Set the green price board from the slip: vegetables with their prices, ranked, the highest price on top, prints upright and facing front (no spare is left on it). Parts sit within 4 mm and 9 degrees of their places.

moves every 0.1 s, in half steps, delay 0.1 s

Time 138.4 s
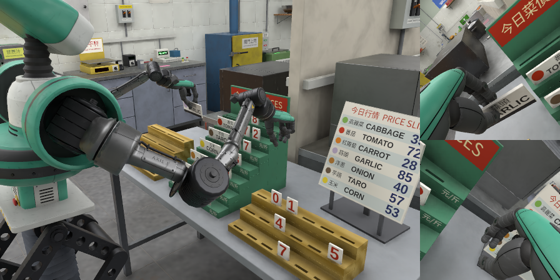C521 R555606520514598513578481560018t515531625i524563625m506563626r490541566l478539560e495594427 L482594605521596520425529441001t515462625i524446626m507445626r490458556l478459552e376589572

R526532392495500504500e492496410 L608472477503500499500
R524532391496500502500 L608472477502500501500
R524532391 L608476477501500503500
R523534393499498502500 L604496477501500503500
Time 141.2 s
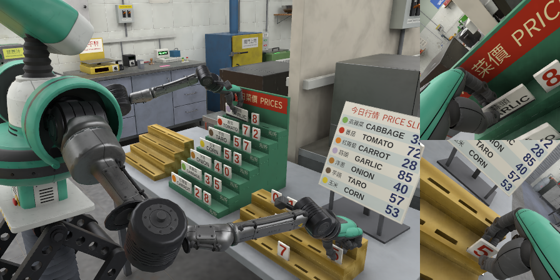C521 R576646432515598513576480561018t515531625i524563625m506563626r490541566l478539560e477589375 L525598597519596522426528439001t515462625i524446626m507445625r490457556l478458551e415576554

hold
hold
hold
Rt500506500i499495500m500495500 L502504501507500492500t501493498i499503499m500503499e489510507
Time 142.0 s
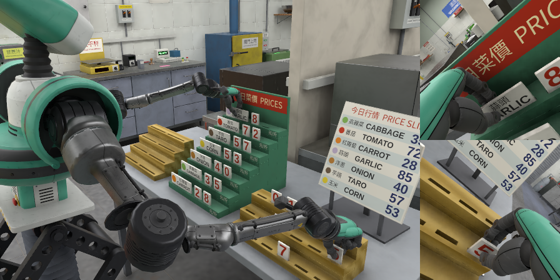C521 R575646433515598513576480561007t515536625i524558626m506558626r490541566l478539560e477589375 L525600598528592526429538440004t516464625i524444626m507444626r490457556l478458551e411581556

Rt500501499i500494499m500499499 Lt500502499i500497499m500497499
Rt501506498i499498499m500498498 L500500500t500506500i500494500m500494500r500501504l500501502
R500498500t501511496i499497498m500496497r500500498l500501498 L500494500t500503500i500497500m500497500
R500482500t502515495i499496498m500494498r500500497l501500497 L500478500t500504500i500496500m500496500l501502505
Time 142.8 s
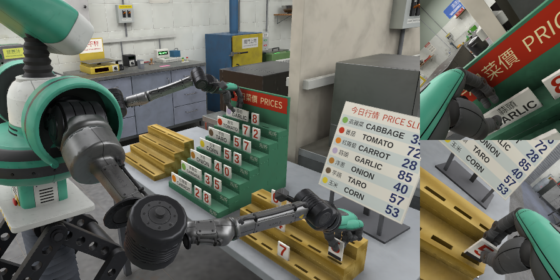C521 R576639433515598513576480561002t515538624i524555626m507555626r490541562l479540556e477586373 L523594599529592526430538440018t515470625i524437625m506437625r490459563l478460556e410580558

R486414556503500495500r500500497l500500498 L399474545m500501500r500500502e416520553
R481430579507500492500 L396480548l501500502e409516549
R479452596507500492500r500501497l500501498 L397484546e410512543
R479464604507500492500 L397484546e411508534
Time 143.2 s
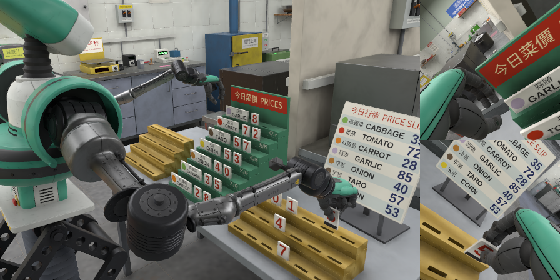C521 R573623443518597515576477561002t515538624i524555625m506555625r490541559l479540553e479580372 L504589607529592526430539440018t515470625i524437625m506437625r490460566l478461558e393584568

R478472605507500492500 L397484546e411504529
R477472607508500493500r499501499l500501499 L398482547e411496525
R477474607508500493500 L402484545
R479472608507500492500 L419484536
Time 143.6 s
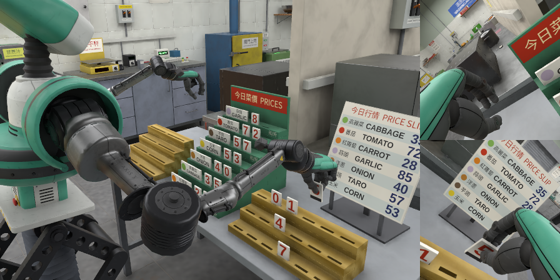C521 R569616465523595519575470560002t515538624i524555625m506555625r490542557l478541552e484584378 L483585616529592526430539440018t515470625i524437625m506437625r490460566l479461559e375585574

R479474608504502493500 L444490525
R479472608503502495500 L471496513
R479472608504500498500 L490498506
R479472608504500498500
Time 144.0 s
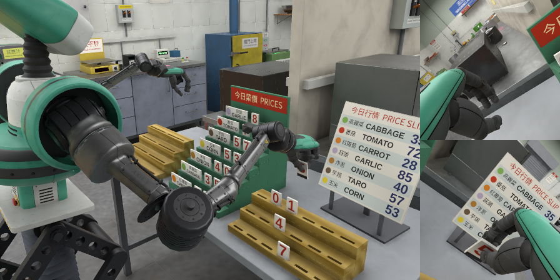C521 R564610487527594522574465558002t515538624i524555625m506555625r489542556l478542551e488594393 L470583622529592525430539440018t515470625i524437625m506437625r490460566l479461559e364584576

R477472607
R477472607
R477472607500500500500
R480472606499500502500 L500500500
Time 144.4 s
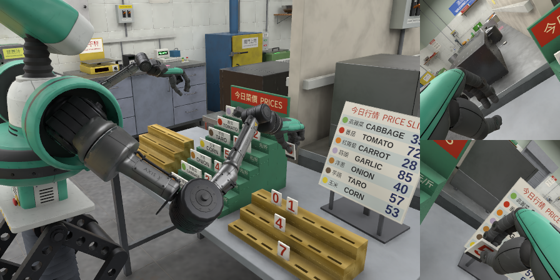C521 R560605509528593524573463557002t515538624i524555625m506555625r489542556l478542551e492598413 L470583622529592525430538440018t515470625i524437625m506437625r490460566l479461559e364583576

R480472606498502503500
R479470608498502503500
R479470608498500503500
R480470606496500502500
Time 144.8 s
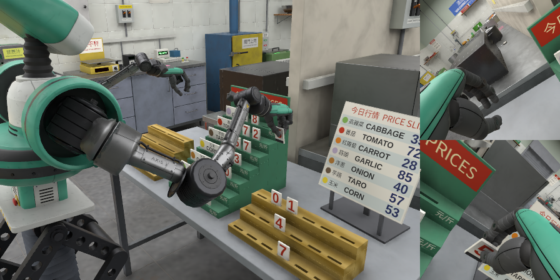C521 R556599532526594522575466557002t515538624i524555625m506555625r489542556l478542551e494595435 L470583622529592525430538440018t515470625i524437625m506437625r490460566l479461559e364584576

R480472606495500504500
R478476605497502505500
R479484599497502505500
R485504573498500503500
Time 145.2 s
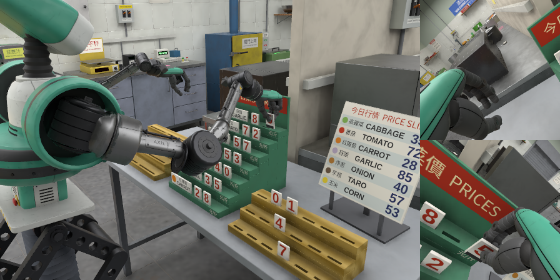C521 R551593554523595519576470558002t515538624i524555625m506555625r489542556l478542551e491584457 L470583622529592525430538440018t515470625i524437625m506437625r490460566l479461559e364583576

R493520544499500502500
R499520518
hold
R502502497
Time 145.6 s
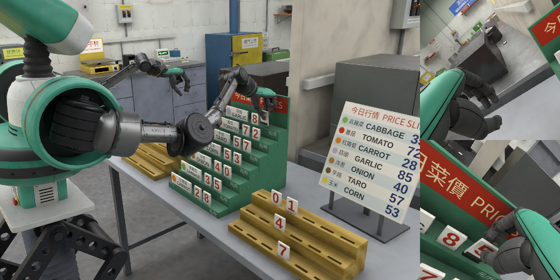C521 R548595565521596517577473558002t515538624i524555625m506555625r489542556l478542551e487578467 L470583622529592525430538440018t515470625i524437625m506437625r490460566l479461559e364584576

hold
hold
hold
hold
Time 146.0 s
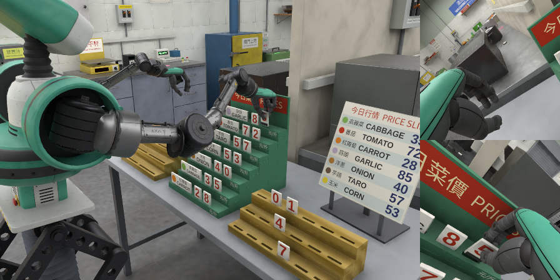C521 R549596565521596518577472558002t515538624i524555625m506555625r489542556l478542551e487579466 L470583622529592525430538440018t515470625i524437625m506437625r490460566l479461559e364584576

R502506501500498500500
R503510502498496499500
R503512502498496499500
R502510501
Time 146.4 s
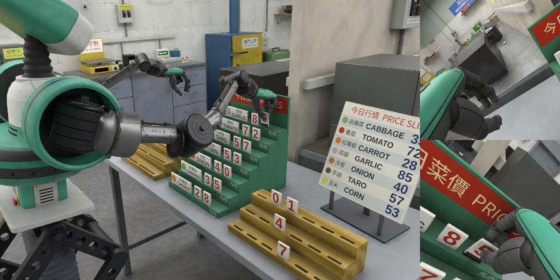C521 R549597565521596518576472559002t515538624i524555625m506555625r489542556l478542551e487579467 L470583622529592525430538440018t515470625i524437625m506437625r490460566l479461559e364584576

R500512500505500496500
R498512499507500492500
hold
hold
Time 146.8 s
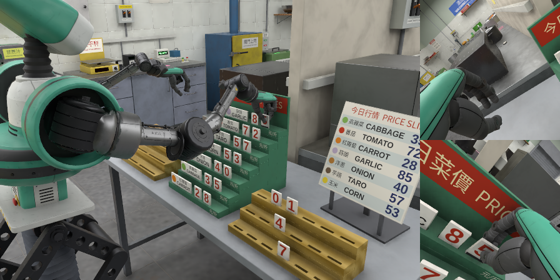C521 R549599565524595520575469559002t515538624i524555625m506555625r489542556l478542551e487581465 L470583622529592525430538440018t515470625i524437625m506437625r490460566l479461559e364584576

hold
hold
hold
R502506501506500494500t501506498i499497499m500497499
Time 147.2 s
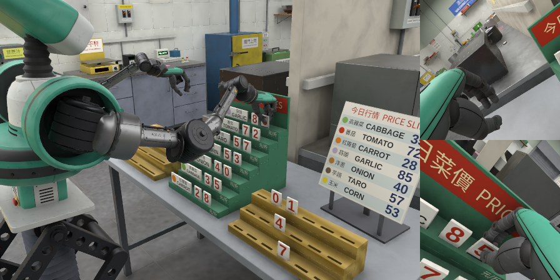C521 R549600565524595520574468559002t515538624i524555625m506555625r489542556l478542551e487582465 L470583622529592525430538440018t515470625i524437625m506437625r490460566l479461559e364584576

R503512502509500489500t501500500i500499500m500499500
R503514502506500490500t500499500i500501500m500501500
Rt500499500i500502500m500502500
Rt500498500i500502500m500502500
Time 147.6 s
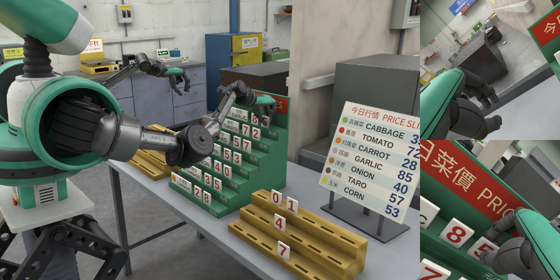C521 R550601566529592524572462558005t515536625i525556626m507556626r489542556l478542551e487585463 L470583622529592525430538440018t515470625i524437625m506437625r490460566l479461559e364584576

Rt500498500i500503500m500503500
R501498498t500494499i500505499m500505499r500500502l501498502
R499494497t500499500i499501500m500501500l500498503
R498480499t500497500i499504500m500504500r500498506l500498505
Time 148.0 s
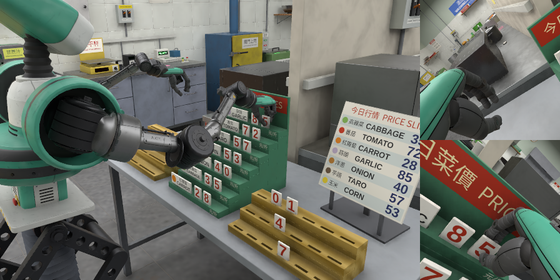C521 R550602566530592524572462557011t515533625i524559625m507560626r489542557l478541552e487585463 L470583622529592525430538440018t515470625i524437625m506437625r490460566l479461559e364584576

R498464496r500499504l500499503
R489452475e519496476
R482450448r500500502l501500502e524512451
R475456423
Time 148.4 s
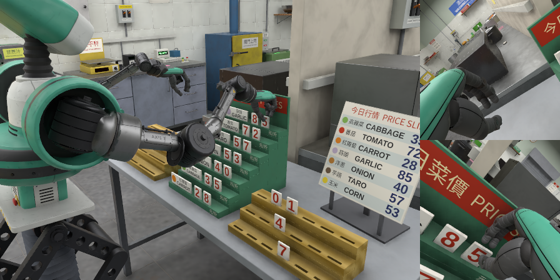C521 R549595564530592524572462557018t515531625i524563625m507563626r490541562l478539556e488584461 L470583622529592525430538440018t515470625i524437625m506437625r490460566l479461559e364584576

R472462409r500500502
R469468403r500500502l500500502
R468472407
R474478425
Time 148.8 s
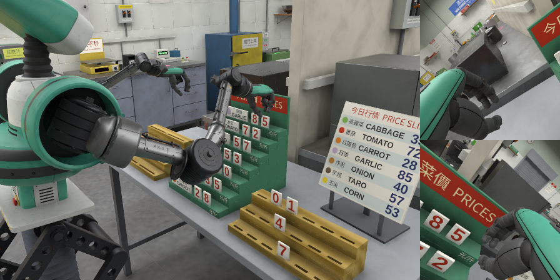C521 R544587547530592525572461557018t515531625i524563625m507564626r490541564l478539558e493590447 L470583622529592525430538440018t515470625i524437625m506437625r490460566l479461559e364583576

R481484445499500502500r500499501
R489492471l501500500
hold
hold
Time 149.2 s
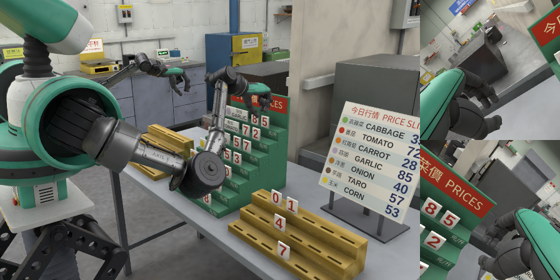C521 R540584535530592525572461557018t515531625i524563625m507564626r490540566l478539559e494593438 L470583622529592525430538440018t515470625i524437625m506437625r490460566l479461559e364583576

hold
hold
hold
hold
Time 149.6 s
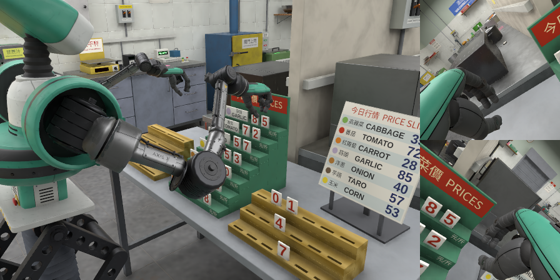C521 R540584535530592524572462557018t515531625i524563625m507564626r490540566l479539559e494593438 L470583622529592525430538440018t515470625i524437625m506437625r490460566l479461559e364583576

hold
hold
hold
hold
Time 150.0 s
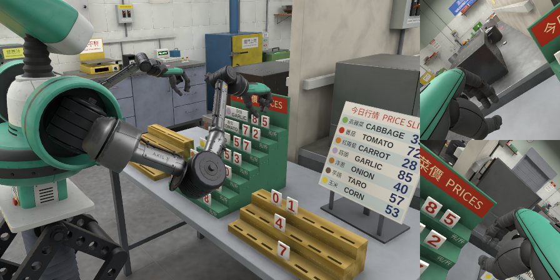C521 R540584535530592524572462557018t515531625i524563625m507564626r490540566l479539559e494593438 L470583622529592525430538440018t515470625i524437625m506437625r490460566l479461559e364583576

hold
hold
hold
hold
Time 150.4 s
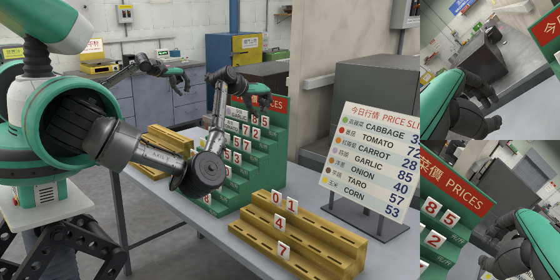C521 R540584535530592524572462557018t515531625i524563625m507564626r490540566l479539559e494593438 L470583622529592525430538440018t515470625i524437625m506437625r490460566l479461559e364583576

hold
hold
hold
hold
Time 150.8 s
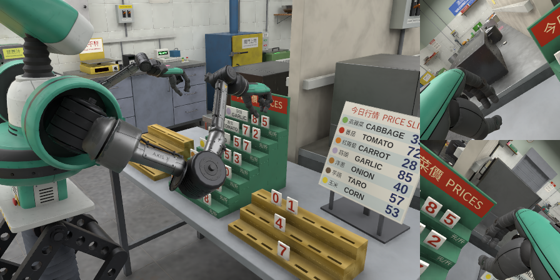C521 R540584535530592524572462557018t515531625i524563625m507564626r490540566l479539559e494593438 L470583622529592525430538440018t515470625i524437625m506437625r490460566l479461559e364583576

hold
hold
hold
hold
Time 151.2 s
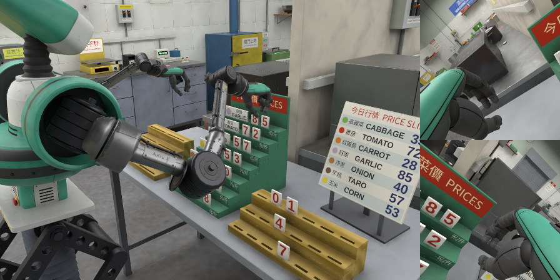C521 R540584535530592524572462557018t515531625i524563625m507564626r490540566l479539559e494593438 L470583622529592525430538440018t515470625i524437625m506437625r490460566l479461559e364583576

done
